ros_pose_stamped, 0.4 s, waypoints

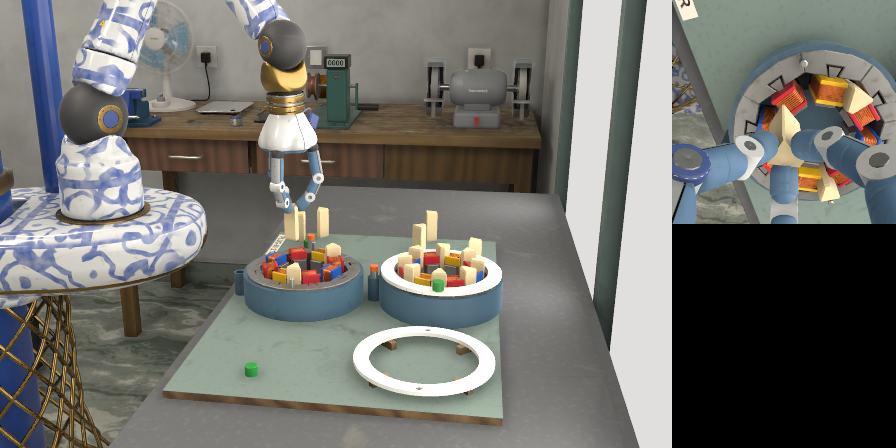R 389 -104 156, 3 1 -100, 57 -82 1, 10, tips 0 -13 146, 12 7 146, -11 7 146. Base. Camera 421 -1359 528, 3 95 -31, 100 -4 -1
pose: {position: {x: 0.3893, y: -0.1045, z: 0.1561}, orientation: {x: 0.954, y: 0.300, z: 0.013, w: 0.000}}
gripper: {position: 0.0103}
thumb: {thumb_x: 0.0000, thumb_y: -0.0127, thumb_z: 0.1464}
index: {index_x: 0.0117, index_y: 0.0069, index_z: 0.1461}
middle: {middle_x: -0.0114, middle_y: 0.0067, middle_z: 0.1458}
base: {forward: 0.0000, left: 0.0000, turn_left: 0.000}

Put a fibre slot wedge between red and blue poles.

pose: {position: {x: 0.3752, y: -0.1079, z: 0.1421}, orientation: {x: 0.958, y: 0.288, z: 0.009, w: 0.001}}
gripper: {position: 0.0000}
thumb: {thumb_x: 0.0000, thumb_y: -0.0020, thumb_z: 0.1412}
index: {index_x: -0.0014, index_y: -0.0007, index_z: 0.1389}
middle: {middle_x: 0.0014, middle_y: -0.0008, middle_z: 0.1386}
base: {forward: 0.0001, left: 0.0000, turn_left: 0.000}
